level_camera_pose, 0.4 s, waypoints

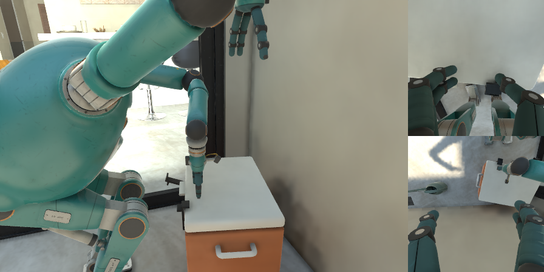R 105 30 650, 0 100 0, -29 0 96, 126, tips 0 -75 146, 12 74 147, -12 74 147. L -36 516 837, -1 99 11, 5 11 -99, 65, tips 0 42 146, 12 -40 147, -12 -40 147. Camera 940, -1 35 94, 100 3 0
R526508412500600500471500596126t500500500i500500500m500500500 L491629459499599511505511401065t500500500i500500500m500500500

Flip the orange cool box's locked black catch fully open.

L489632459499599511505511401065t500499500
